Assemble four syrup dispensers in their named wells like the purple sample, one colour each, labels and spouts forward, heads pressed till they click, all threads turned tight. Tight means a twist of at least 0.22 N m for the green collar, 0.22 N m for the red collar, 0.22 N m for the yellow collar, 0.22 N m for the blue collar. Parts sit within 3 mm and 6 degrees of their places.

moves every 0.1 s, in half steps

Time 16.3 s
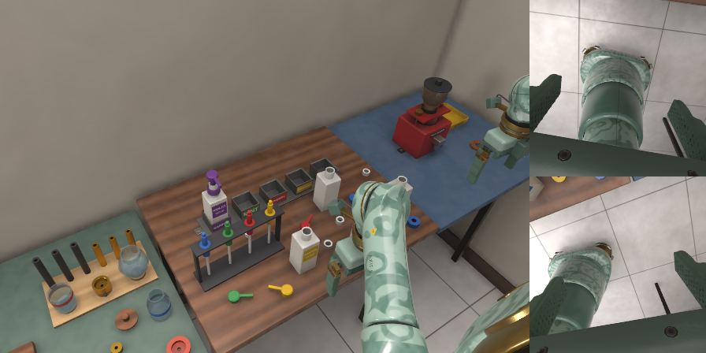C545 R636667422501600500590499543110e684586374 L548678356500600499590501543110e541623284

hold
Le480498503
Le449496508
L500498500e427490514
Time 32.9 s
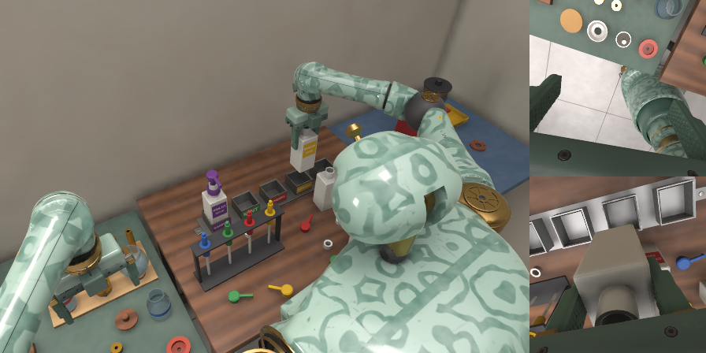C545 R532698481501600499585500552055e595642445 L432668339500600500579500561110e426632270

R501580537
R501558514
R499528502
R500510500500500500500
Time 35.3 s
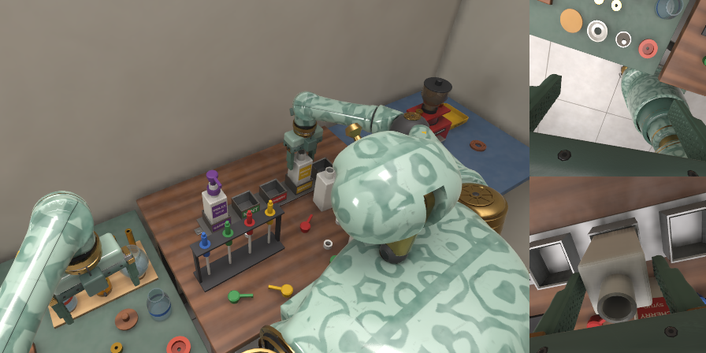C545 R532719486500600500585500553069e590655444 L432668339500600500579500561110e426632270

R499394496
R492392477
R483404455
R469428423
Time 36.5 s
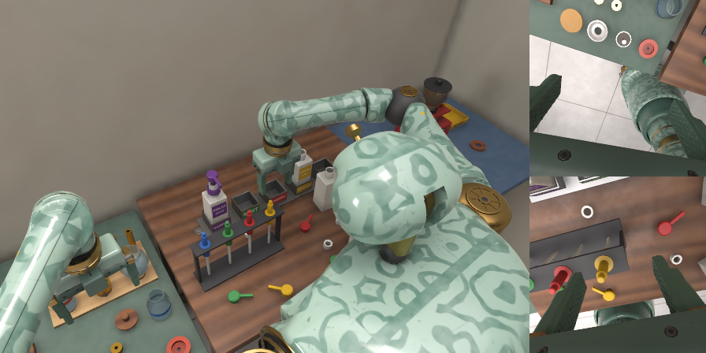C545 R509693431500600501585500553069e582636444 L432668339500600500579500561110e426632270

R479512447
R489508474
hold
hold
hold
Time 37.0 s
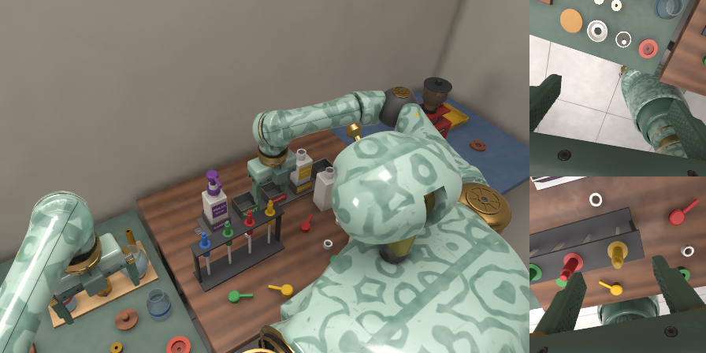C545 R508695426500600500585500553069e578636443 L432668339500600500579500561110e426632270

R500514500500500500465
R500532500
R500548500
R500556500
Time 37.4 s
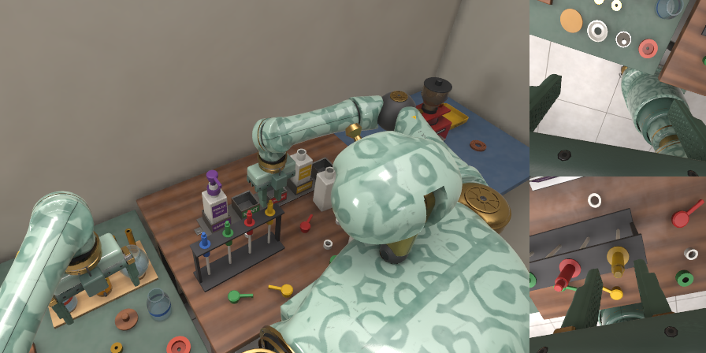C545 R507701427500600500585500553034e578640443 L432668339500600500579500561110e426632270

R500546500
R502530500
R501516498
hold
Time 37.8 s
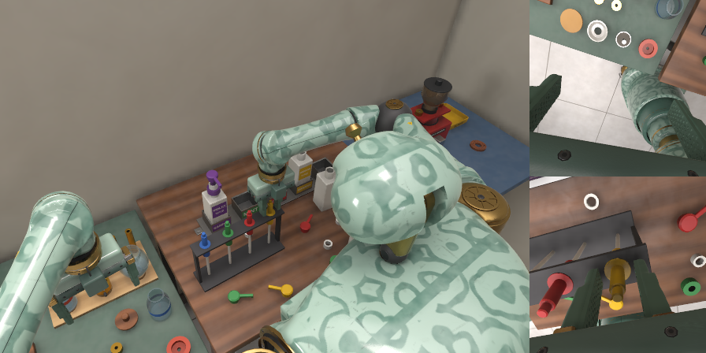C545 R507709426500600500585500553034e577645443 L432668339500600500579500561110e426632270

hold
hold
R500498500500500500475
hold
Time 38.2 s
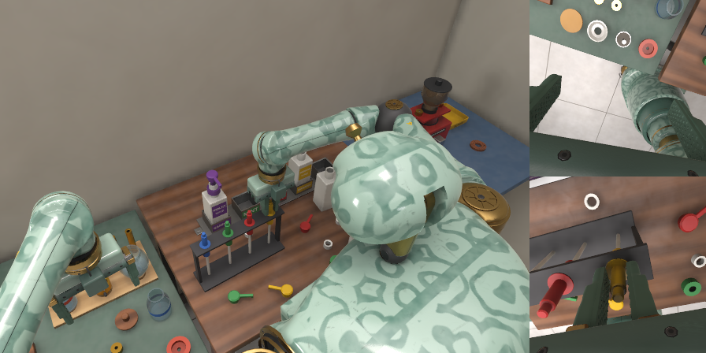C545 R507709426500600500585500553013e577645443 L432668339500600500579500561110e426632270

hold
hold
R502488500
R502470500500500500495
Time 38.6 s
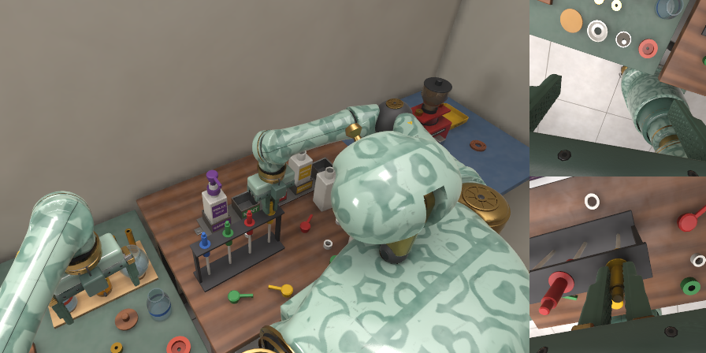C545 R507707427500600500585500553013e577644443 L432668339500600500579500561110e426632270

R502452500
R502436500
R500416500
R500394500500500500504
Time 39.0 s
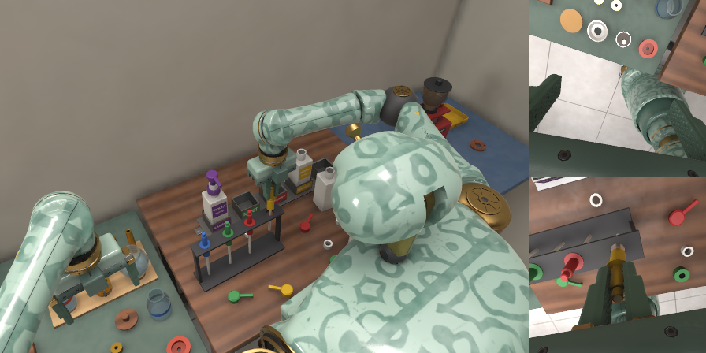C545 R507691427500600500585500553013e578635443 L432668339500600500579500561110e426632270

R500380498
R500374498
R507382513
R517400537e520450489
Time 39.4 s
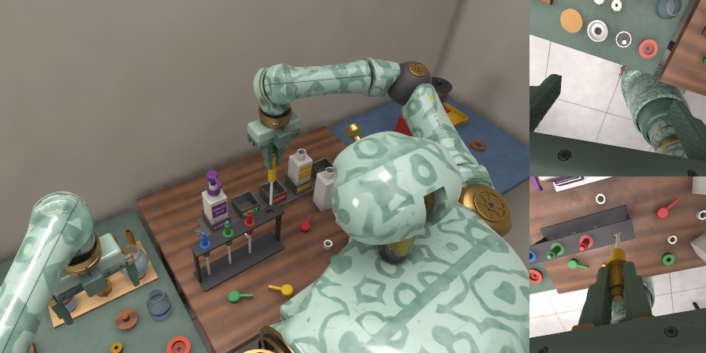C545 R508665429500600500585500553013e579618440 L432668339500600500579500561110e426632270

R529428569e528476497
R540458597e538498505
R548482614e535512510
R552498619
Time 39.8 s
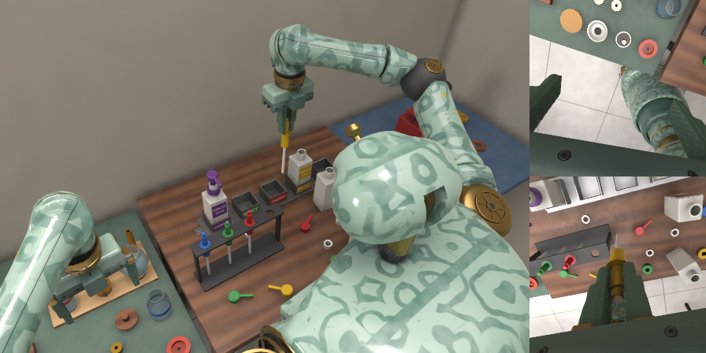C545 R517657450500600499585501553013e587617441 L432668339500600500579500561110e426632270

R552510619
R550520620
R549532616
R548542612
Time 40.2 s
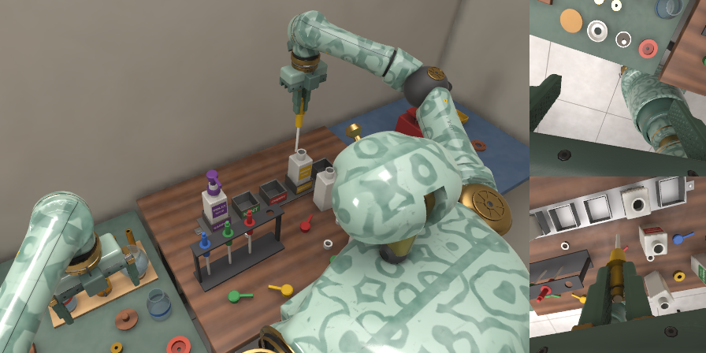C545 R528662475500600499585501553013e590623443 L432668339500600500579500561110e426632270

R539544591
R524542556
R512532526
R504516509
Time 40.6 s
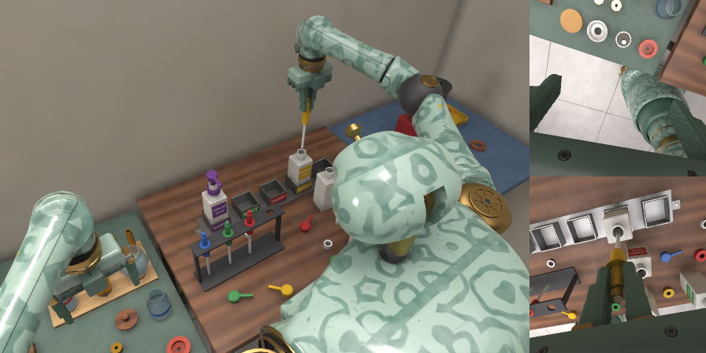C545 R532669486500600500585500553013e589629444 L432668339500600500579500561110e426632270

hold
hold
hold
hold
R500518498
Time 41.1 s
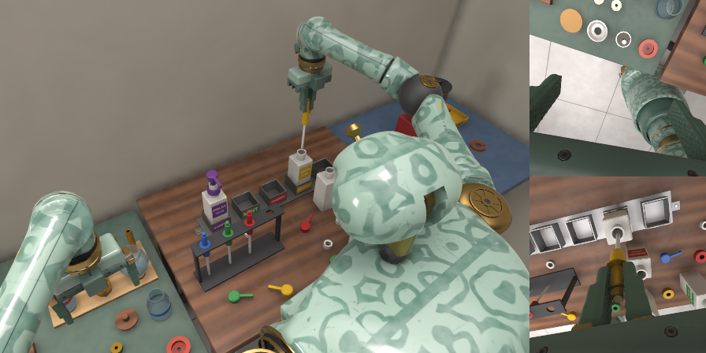C545 R532670486500600500585500553013e589629444 L432668339500600500579500561110e426632270

R497540497
R498568499
R498588500
R500592500
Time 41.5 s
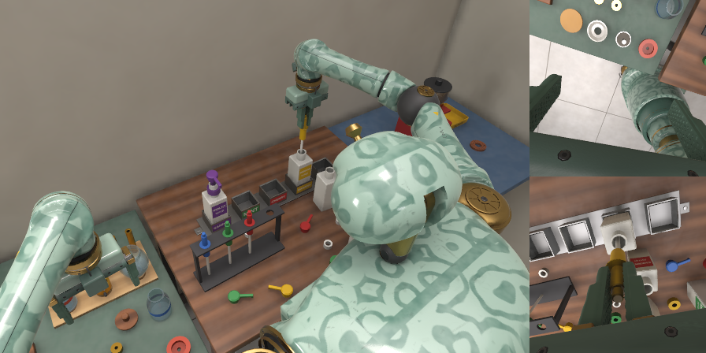C545 R532686486500600500585500553013e591636445 L432668339500600500579500561110e426632270

R502582500
R501564498
R501552498
R500546500
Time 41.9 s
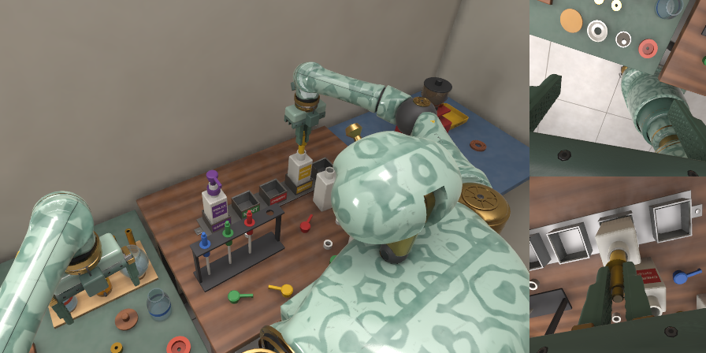C545 R532700486500600500585500553013e592644445 L432668339500600500579500561110e426632270

R500544500
R500536500
R502526500
R502512500
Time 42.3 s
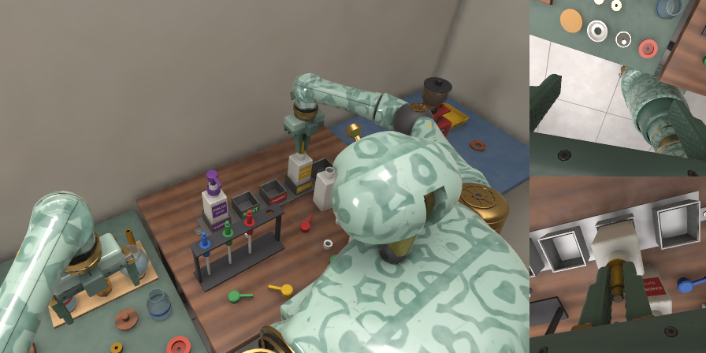C545 R532707486500600500585500553013e591648445 L432668339500600500579500561110e426632270

R500502498
hold
hold
R500502500500500500540
R500502500500500500540
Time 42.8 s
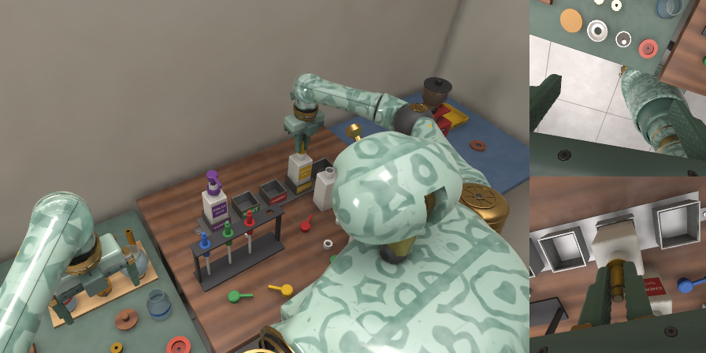C545 R532707486500600500585500553028e591649445 L432668339500600500579500561110e426632270

R500500500498500500540
R501498498500500500522
hold
hold
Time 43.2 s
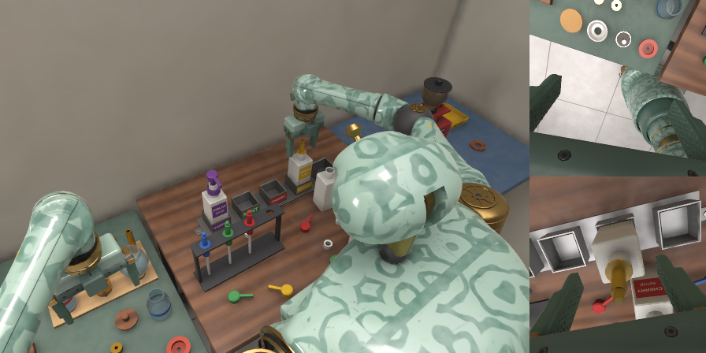C545 R532708486500600500585500553075e591649445 L432668339500600500579500561110e426632270

R501492498
R504482493
R521478474500496500500
R543482446500492500500
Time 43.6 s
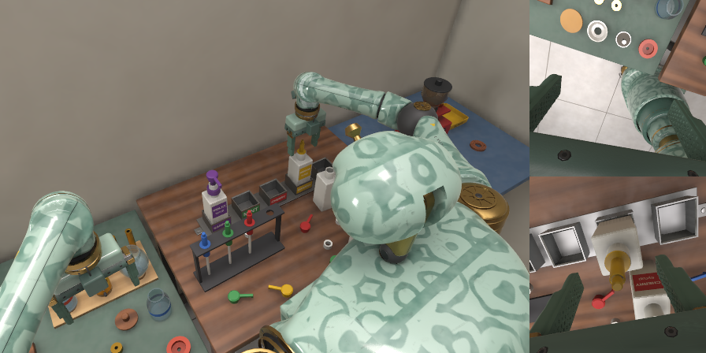C545 R533705483500600500584500554075e595647445 L432668339500600500579500561110e426632270

R562488423498486500500
R572492406498480500500
R576496399498476500500
R576500397498474499500
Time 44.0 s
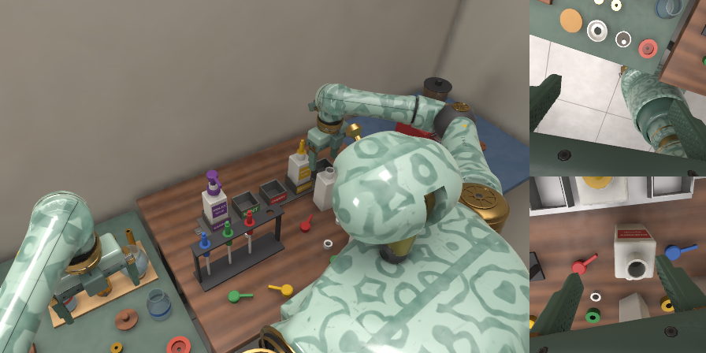C545 R548703465499600501576500565075e617646442 L432668339500600500579500561110e426632270

R576502399498472499500
R576502399498472499500
R575502401498476499500
R573506402498478499500
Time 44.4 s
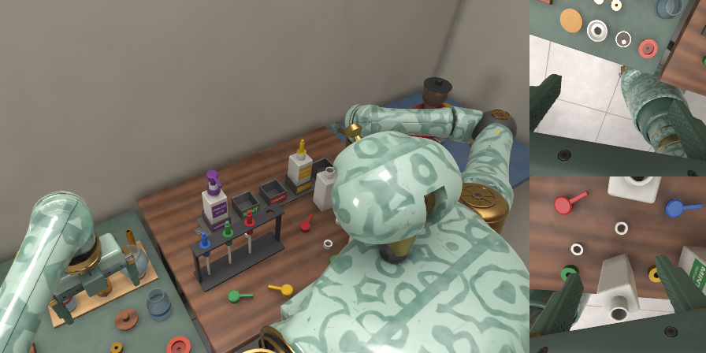C545 R564703444500600501562500578075e636645434 L432668339500600500579500561110e426632270

R562508417498482499500
R544508442498490499500
R525506467498494500500
R509504487
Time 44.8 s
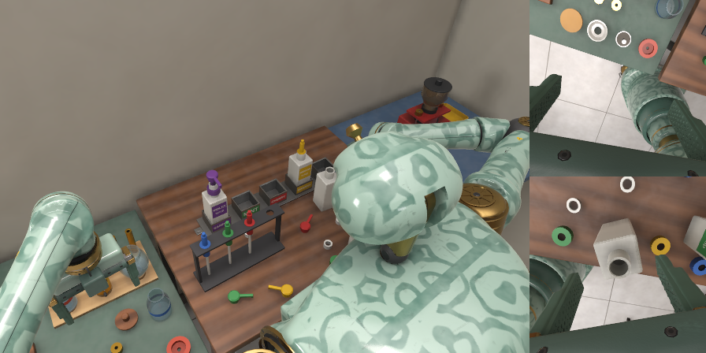C545 R574705431500600500555500584075e646644426 L432668339500600500579500561110e426632270

hold
hold
hold
R502514500
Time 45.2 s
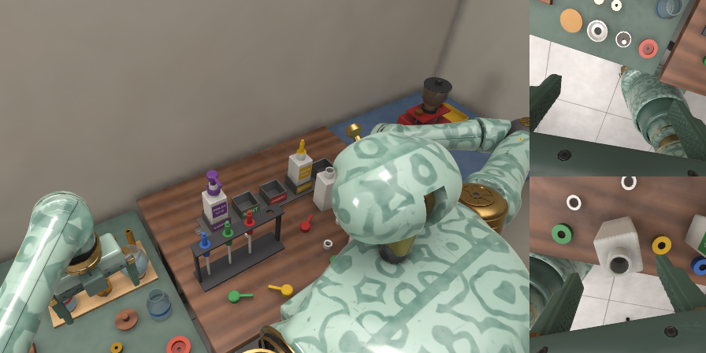C545 R574705430500600500555500584075e646644426 L432668339500600500579500561110e426632270

R504532499
R504552499500502500500
R504566499
R502566500
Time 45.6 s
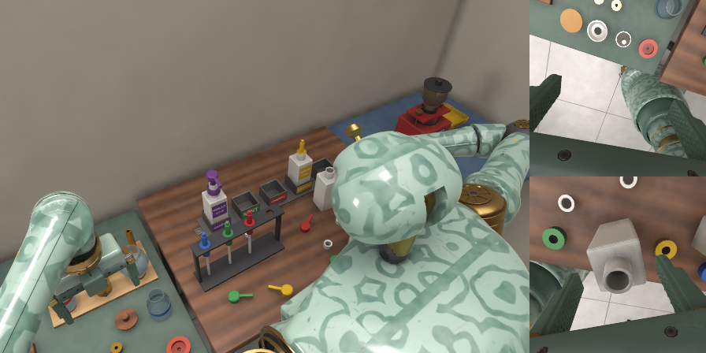C545 R575716430500600500555500583075e646646427 L432668339500600500579500561110e426632270

R500560500
R500544500
R501528498
R500514498
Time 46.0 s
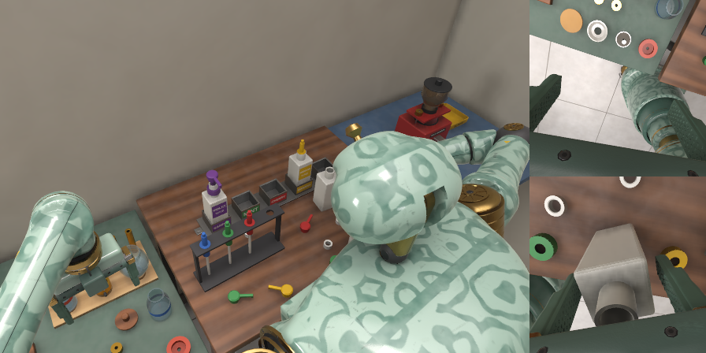C545 R575726430500600500555500583075e644649428 L432668339500600500579500561110e426632270

hold
hold
hold
R502498500
R502498500500500500477
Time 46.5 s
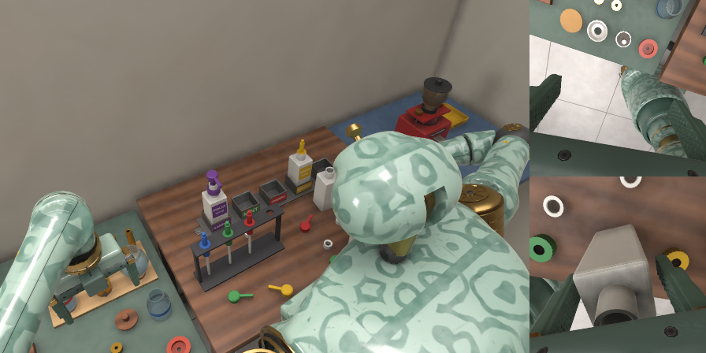C545 R575727430500600500555500583073e644649428 L432668339500600500579500561110e426632270

hold
hold
hold
R500496500
R500476502500502500497
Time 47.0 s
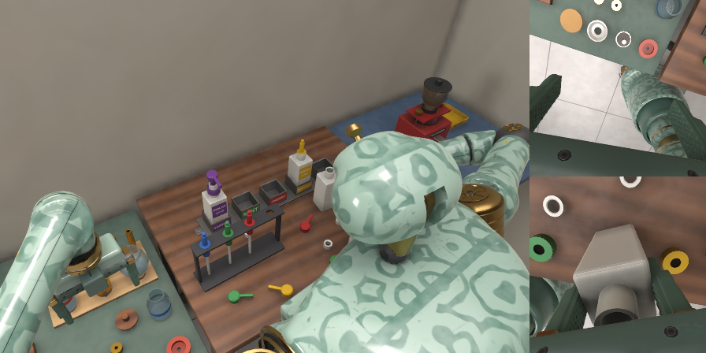C545 R575727430500600500555500583055e644649428 L432668339500600500579500561110e426632270

R502450508502506500500
R508422531502520500500
R512402559500532498500
R511402586498540499500
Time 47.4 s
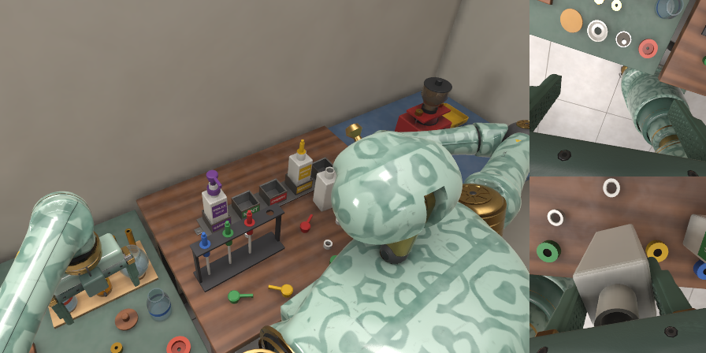C545 R576711437500600500566500575055e647645426 L432668339500600500579500561110e426632270

R503414606500544500500
R494432619500538500500
R483446626502528500500e450494539
R468462629502516500500e431492548
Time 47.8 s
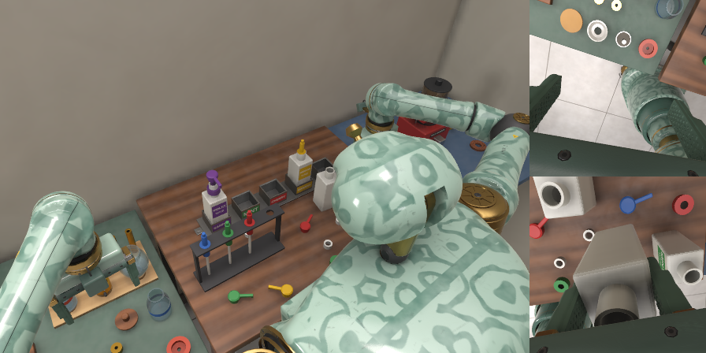C545 R575696462500600499584501554055e640643431 L432668339500600500579500561110e426632270

R455478628
R442500623
R433522615
R431552595
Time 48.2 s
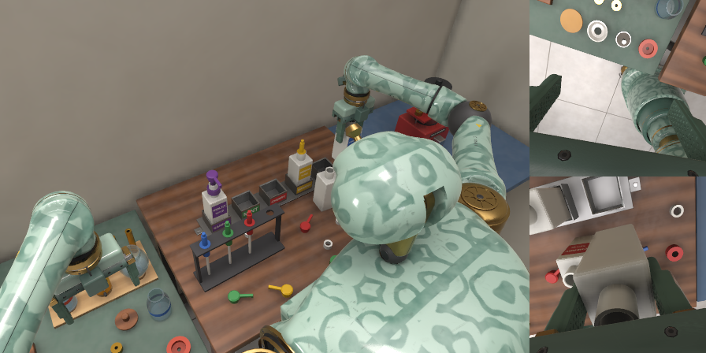C545 R563695488500600498585501552055e618644442 L432668339500600500579500561110e426632270

R436576573
R459576545
R482560519
R495532505
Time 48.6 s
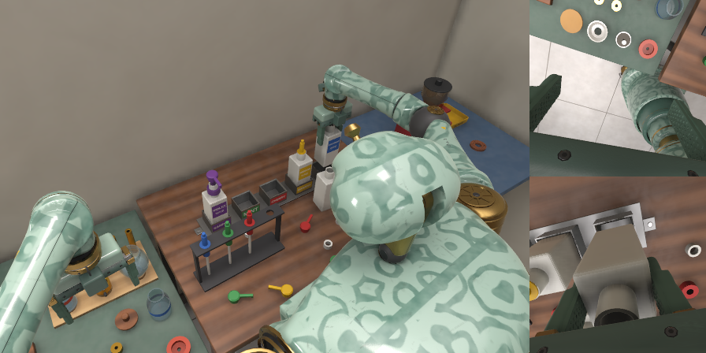C545 R554709499500600499585500552055e601651444 L432668339500600500579500561110e426632270

R500512500
hold
hold
R501518498
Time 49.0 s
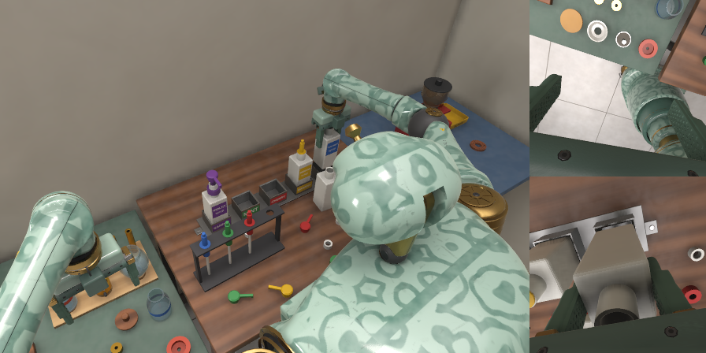C545 R553711499500600500585500552055e601651444 L432668339500600500579500561110e426632270

R503538497
R501552498
R500554500
R500544500
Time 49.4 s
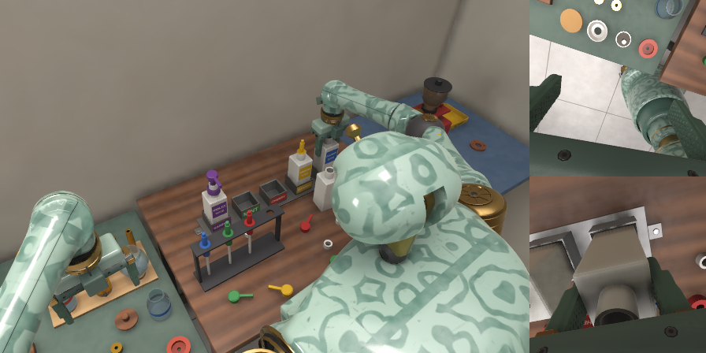C545 R554721499501600500585500552055e599656444 L432668339500600500579500561110e426632270

R501530498
R500514498
hold
R500502500
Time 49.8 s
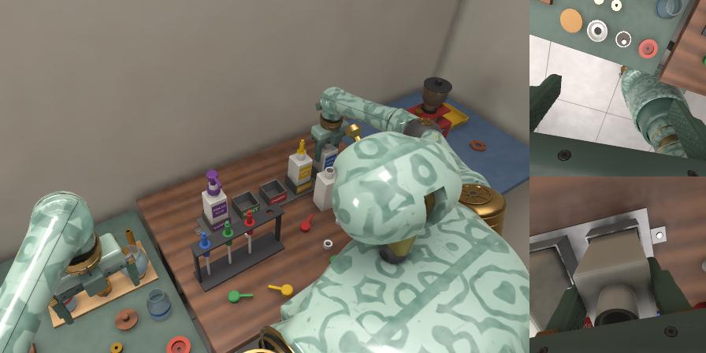C545 R554725499500600500585500552055e599658443 L432668339500600500579500561110e426632270

hold
R500502500500500500514
hold
hold
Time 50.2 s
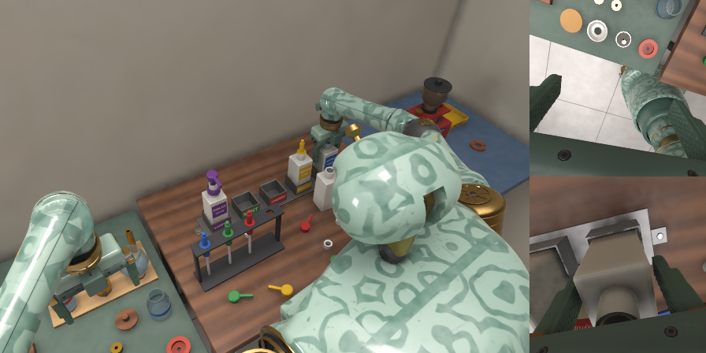C545 R554726499500600500585500552069e598658443 L432668339500600500579500561110e426632270

hold
R502494500
R502476500500498500500
R501454498500494500500
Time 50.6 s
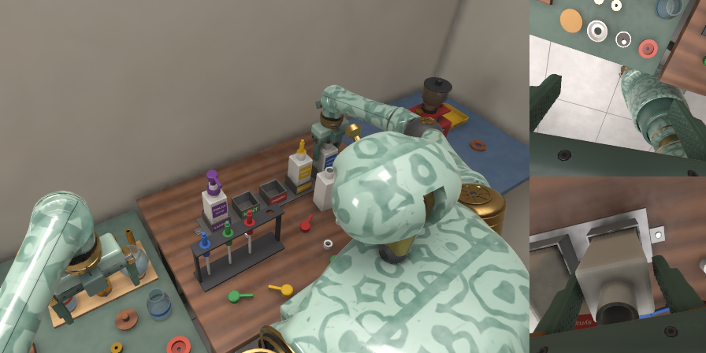C545 R554722499501600500585500553069e599657443 L432668339500600500579500561110e426632270

R504428493500480500500
R512414483500466500500
R534432453500452500500e575466494
R556464418500440500500
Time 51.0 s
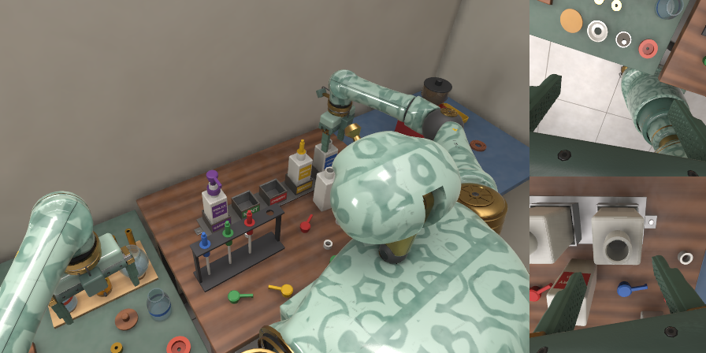C545 R558708492500600501566499575069e609651443 L432668339501600500579500561110e426632270

R570496399498430500500
R574518391498424499500
R572532392498420499500
R572542392498418499500
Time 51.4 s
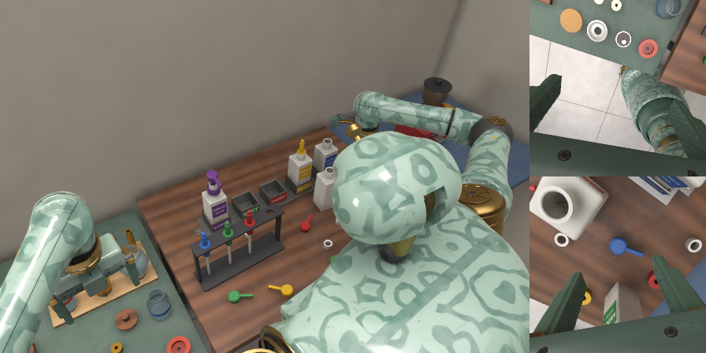C545 R574712469500600501514499599069e634650434 L432668339501600500579500561110e426632270

R573548394498420500500
R569554397498426500500
R567560401498434499500
R559564412498442499500
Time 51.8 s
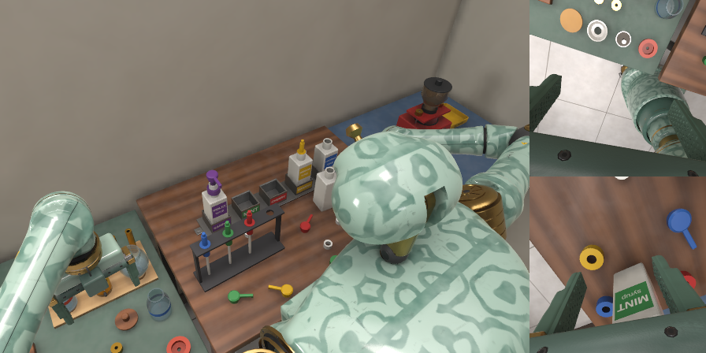C545 R589724448500600501462499593069e650645422 L432668339500600500579500561110e426632270

R542556436498460500500
R524542463498478500500
R511524485500490500500
R503508495
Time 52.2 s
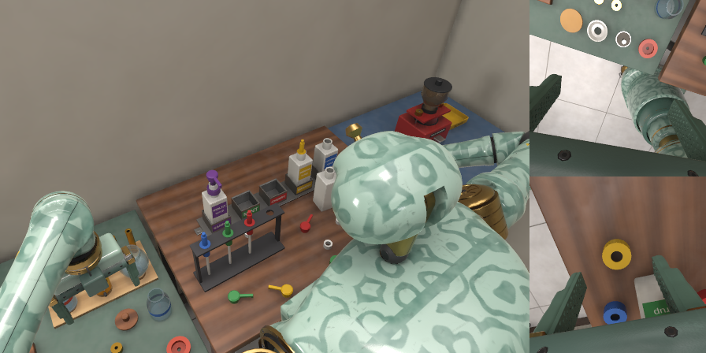C545 R593732441500600501448499585069e654644419 L432668339500600500579500561110e426632270

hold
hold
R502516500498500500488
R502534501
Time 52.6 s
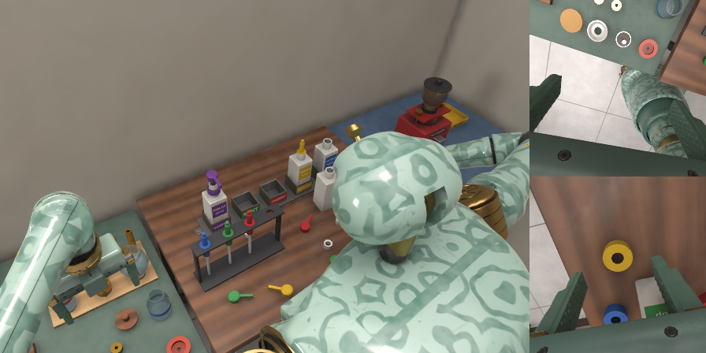C545 R593735441500600500448500585057e654644419 L432668339500600500579500561110e426632270

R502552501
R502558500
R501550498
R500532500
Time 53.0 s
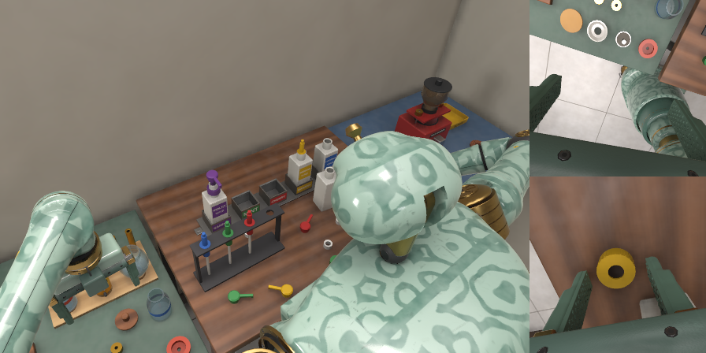C545 R594746441500600500448500585057e651649422 L432668339500600500579500561110e426632270

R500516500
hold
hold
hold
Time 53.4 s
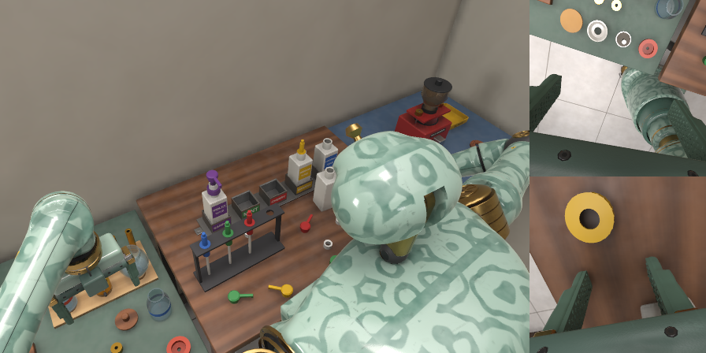C545 R594747441500600500448500585057e650650422 L432668339500600500579500561110e426632270

hold
hold
R500498500
hold
R500498500
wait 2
R500480500
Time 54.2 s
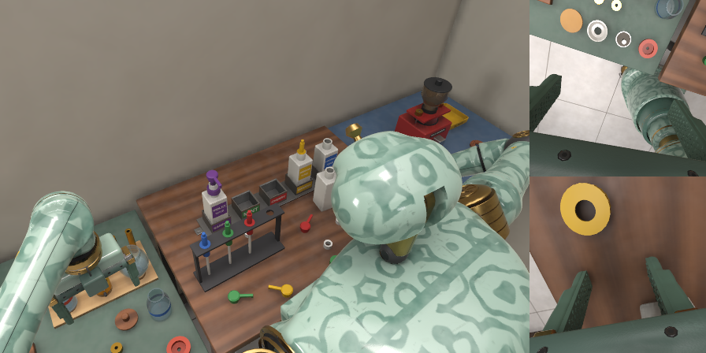C545 R594746441500600500448500585057e650650422 L432668339500600500579500561110e426632270

R500458500
R500444500
R502442500
R502452500
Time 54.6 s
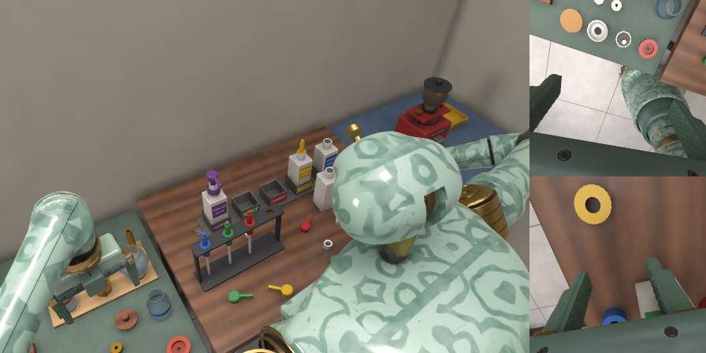C545 R594735441500600500448500585057e653645420 L432668339500600500579500561110e426632270

R500468498
R500484498
hold
hold
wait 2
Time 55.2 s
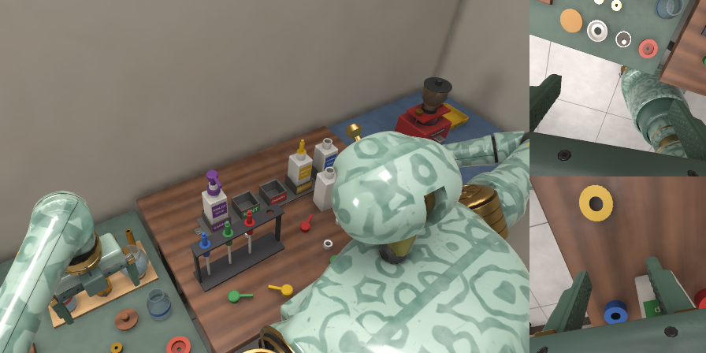C545 R594732441500600500448500585057e654643418 L432668339500600500579500561110e426632270

R487492491502496500500
R472490478502490500500
R451512458500476500500
R438538447500464500500
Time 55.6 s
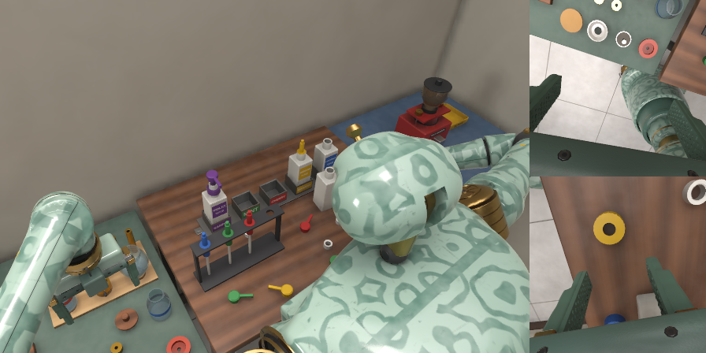C545 R586733434500600500437500578057e652646421 L432668339500600500579500561110e426632270

R453556460500468500500e459546533
R477564481500480500500e465534525
R493552496e479524513
R500536498
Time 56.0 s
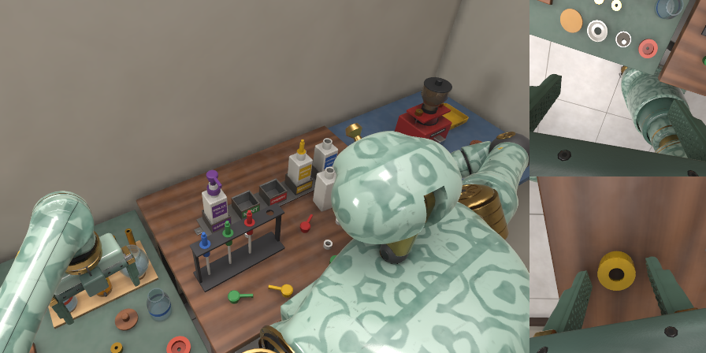C545 R581745431500600500428500569057e644654426 L432668339500600500579500561110e426632270

R502516500
hold
R500500500
hold
R500500500500500500474
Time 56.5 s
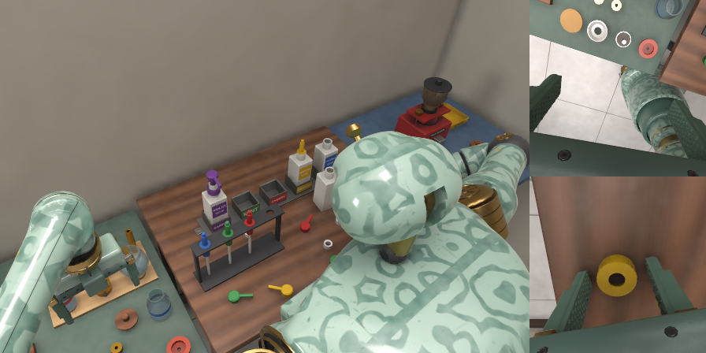C545 R581747431500600500428500569057e644656427 L432668339500600500579500561110e426632270

hold
hold
hold
R500496500500498500500
R500476500500496500494
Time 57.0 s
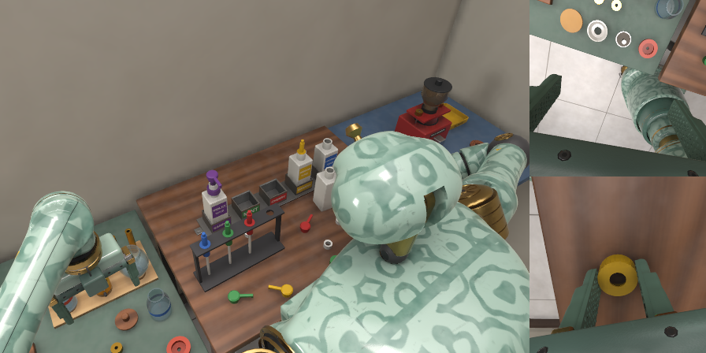C545 R581746431500600500428500569036e644655427 L432668339500600500579500561110e426632270

R497450505500488500500
R484418518500468500500
R470396536500448500500
R455392552500432498500
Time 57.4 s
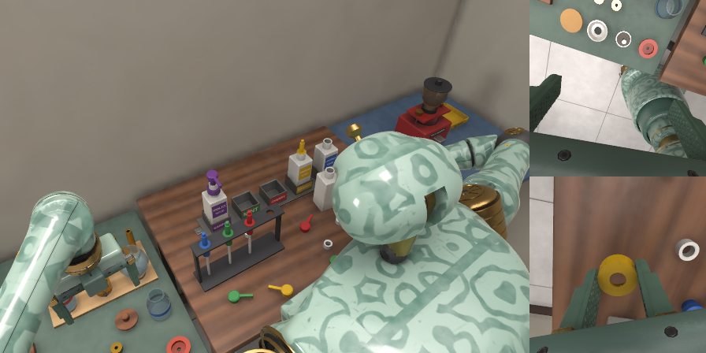C545 R577730435500600501414499551036e645651426 L432668339500600500579500561110e426632270

R442396566500422498500
R434406576500414500500
R429414581500408500500
R424420586500406500500
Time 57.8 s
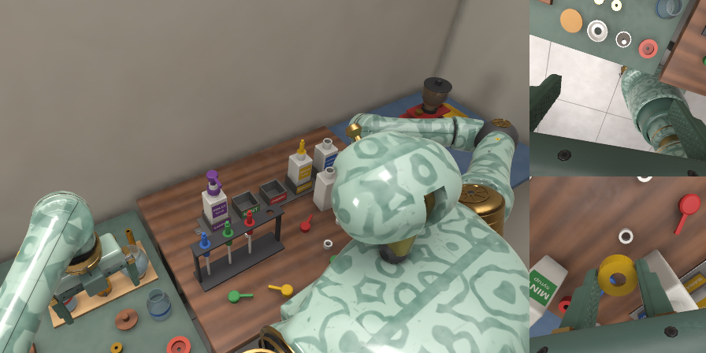C545 R564710450500600500401500490036e634650434 L432668339500600500579500561110e426632270

R421426589500406502500
R419436590502410501500e404494538
R419442592502414501500e393490534
R418452596502424501500
